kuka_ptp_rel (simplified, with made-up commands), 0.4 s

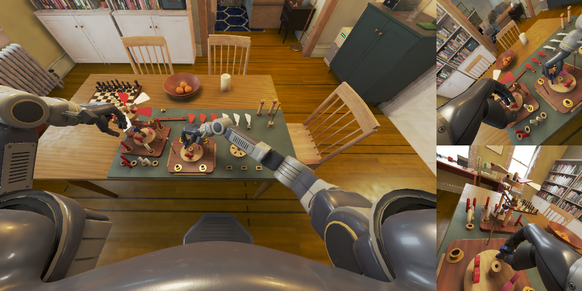R joints 5 43 -62 64 68 -41 -19, 500 156 103, -11 36 -93, 55 80 25, 3, tips 15 38 124, 23 55 126, 6 55 125, -10 43 56, -22 42 51. L joints 86 63 -60 117 69 -90 8, 412 341 317, 0 0 -100, -98 17 0, 18, tips 15 -30 124, 24 -63 125, 7 -63 126, -10 -40 66, -21 -39 59. Torso joints 616. Base. Head 0 58. Camera 102 2 713, 53 0 -85, 0 -100 0

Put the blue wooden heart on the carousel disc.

R: PTP_REL {A1 -6.83, A2 7.89, A3 -2.90, A4 -3.67, A5 -9.02, A6 -7.19, A7 15.63}
R: GRIP(0.0)
L: PTP_REL {A1 -0.02, A2 0.08, A3 0.09, A4 -0.03, A5 0.10, A6 -0.04, A7 0.01}
